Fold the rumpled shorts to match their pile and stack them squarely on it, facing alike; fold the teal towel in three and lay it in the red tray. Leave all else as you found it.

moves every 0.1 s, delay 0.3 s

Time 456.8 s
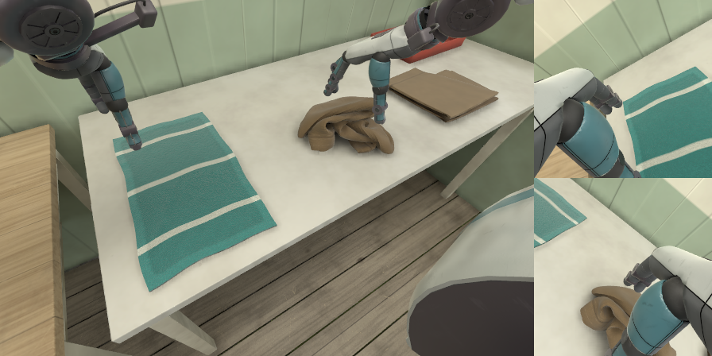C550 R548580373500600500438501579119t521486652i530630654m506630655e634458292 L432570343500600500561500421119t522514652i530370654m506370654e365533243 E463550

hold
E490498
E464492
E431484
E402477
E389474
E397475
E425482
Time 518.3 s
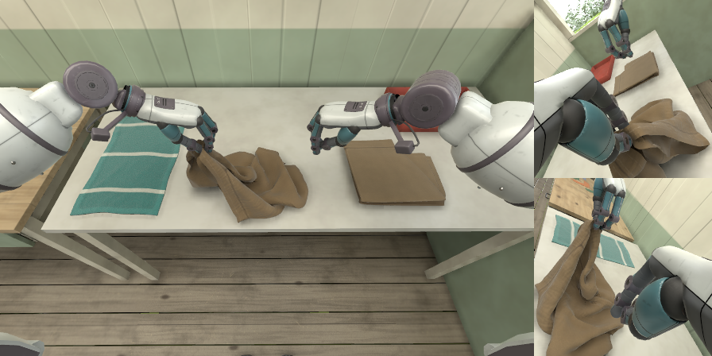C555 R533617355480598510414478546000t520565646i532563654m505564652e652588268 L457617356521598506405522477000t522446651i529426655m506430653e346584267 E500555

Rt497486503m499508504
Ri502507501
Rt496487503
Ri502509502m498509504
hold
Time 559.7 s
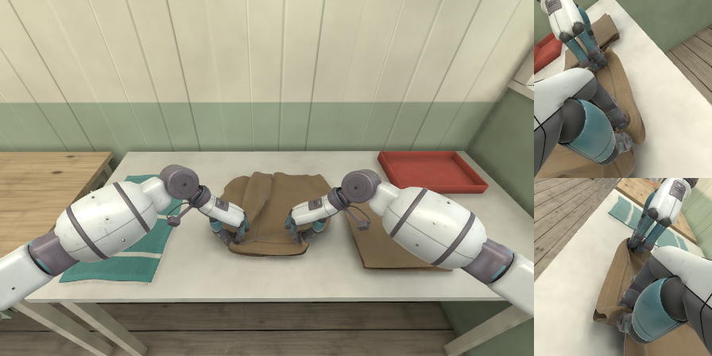C542 R526662359494600500401494509000t517553651i526569654m506571655e632610280 L472662359497600500400497495000t522446651i529426655m506430653e368608282 E500542

R506510491499498498500 L507508491500501501500
R508509492 L509508492
R509510492500498499500 L510508492500501501500
R511510493500498498500 L511509492500501501500
R512510493 L513508493500502501500e506503505
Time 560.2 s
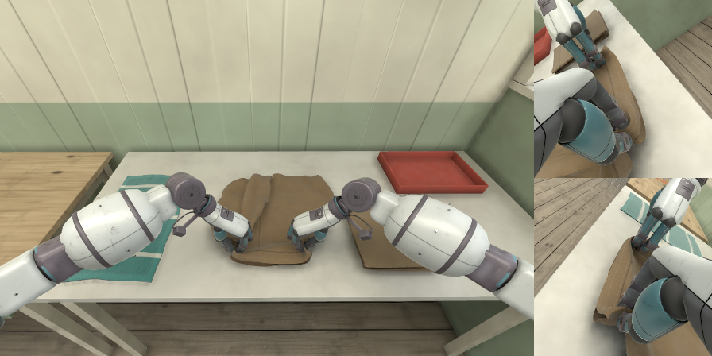C542 R528667355497600500400497506000t517553651i526569654m506571655e634609278 L474666355493600500400493497000t522446651i528426655m506430652e369609282 E500542

R512510494500499499500 L512508494
R511509495500499499500 L511506496500501501500
R508506497500499499500 L508505496
R506504498500499499500 L506503498
hold
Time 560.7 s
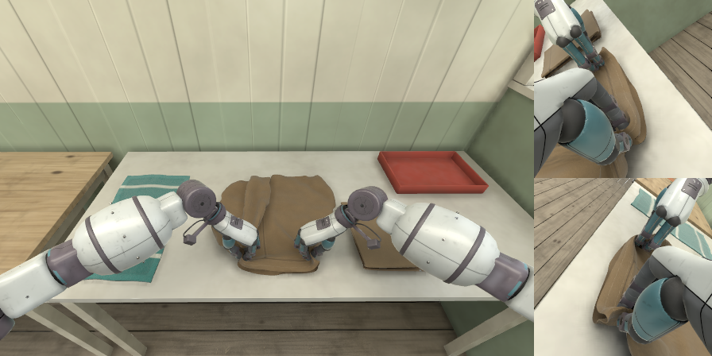C542 R534672351499600500400499504000t517553651i526569654m506571655e637609273 L480670351492600500400492499000t522446651i528426655m506430652e371611283 E500542

hold
L500500500
hold
Lt503473487
L500500499t502484493i501517493m500502499
Lt500506500i501501498m500492501
L500500499t499522502i501489499m500485502
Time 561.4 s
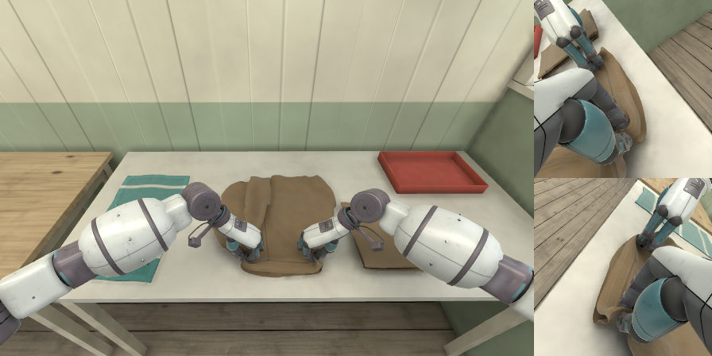C542 R536674350500600500400500503000t517553651i526569654m506571655e638609272 L482672350491600500400491499000t522446651i528426655m506430652e373613283 E500542

Lt498525502i500487500m500485502
Lt499523502i500487501m500490501
Li500492500m500497500
Lt500502500i500498500
Lt500497500i500501500
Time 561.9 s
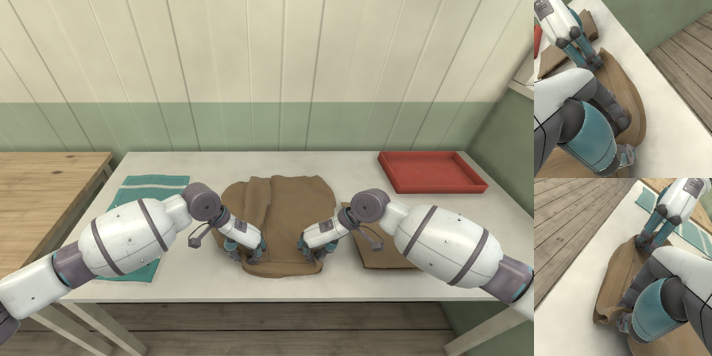C542 R536674350500600500400500503000t517553651i526569654m506571655e638609272 L482672350491600500400491499031t521467653i530416654m506415655e373613283 E500542

Lt500494500i500499500
Lt500491499i500502500m500502500
Lt501488498i500505499m500504499
Lt501488498i500507499m500504499
Lt500494499i500504499
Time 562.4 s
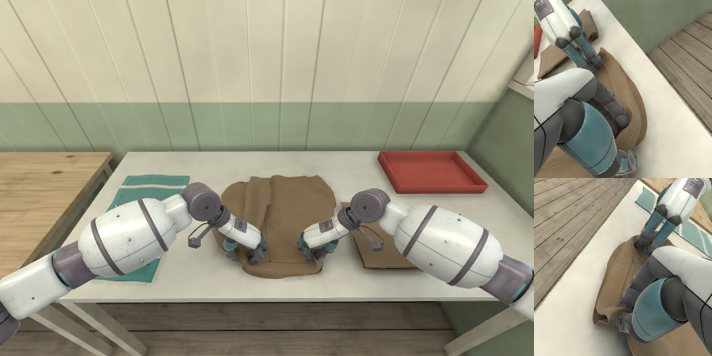C542 R536674350500600500400500503000t517553651i526569654m506571655e638609272 L482672350491600500400491499037t522470653i530412654m506414654e373613283 E500542

L500498500t500501500i500499500m500499500
L499494500500499499500t499513502i500491501m500491501
L498487500500499498500t499522502i500484501m500484501
L497482500500499496500t499522501i500484501m500484501
L495479500500498495500m500490500
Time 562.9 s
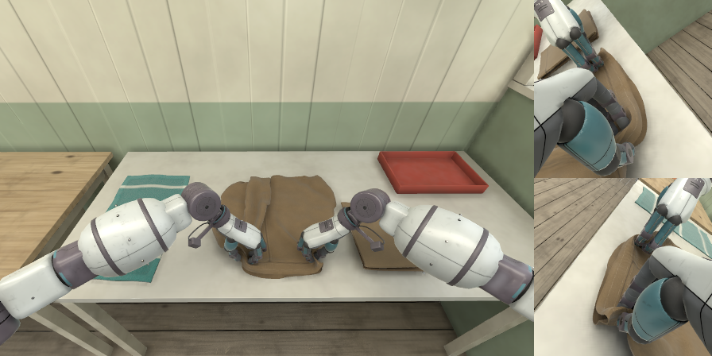C542 R536674350500600500400500503000t517553651i526569654m506571655e638609272 L482671350492600500400492499023t522460652i530417654m506417654e373613283 E500542

L492478500499497495500i500496500
L490478500499496496500
L489479500500495498500
L487480499500494500500
L486481498500493500500
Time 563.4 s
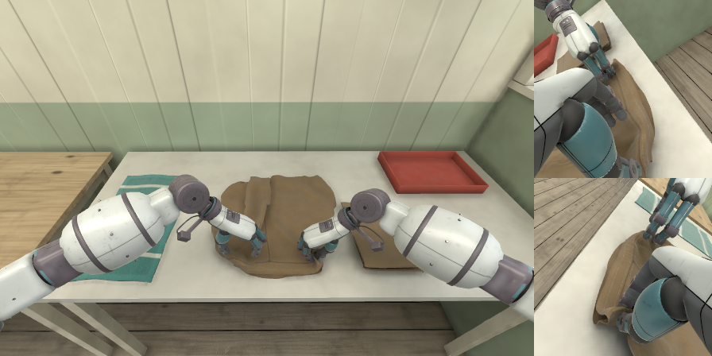C542 R536674350500600500400500503000t517553651i526569654m506571655e638609272 L480661350499600500400499495064t521484653i530399655m506399655e369610281 E500542

L483481498500493500500
L481482497500493500500
L479483497500493500500
L477484496500493500500
L475486495500493500500
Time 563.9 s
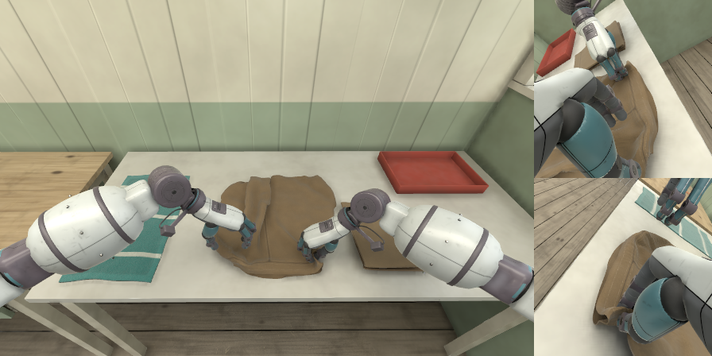C542 R536674350500600500400500503000t517553651i526569654m506571655e638609272 L472651349500600500401500484065t521484653i530399655m506399655e361605276 E500542

L473487495500493500500
L473489494500494500500
L474491495500494500500
L479493496499495500500
L484496496499497500500
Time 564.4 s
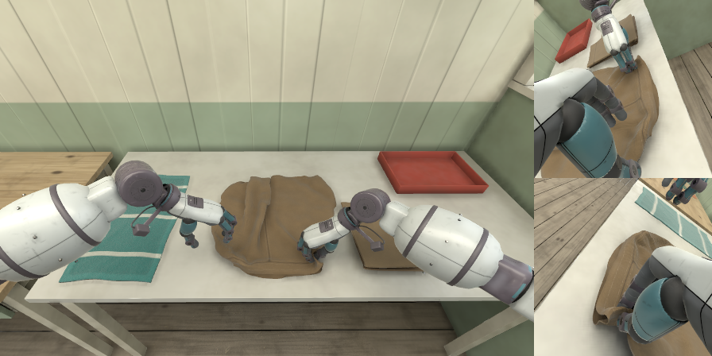C542 R536674350500600500400500503000t517553651i526569654m506571655e638609272 L459643347500600500404500472065t521484653i530399655m506399655e351597268 E500542

L491498498500498500500
hold
hold
L500500500
R499496500
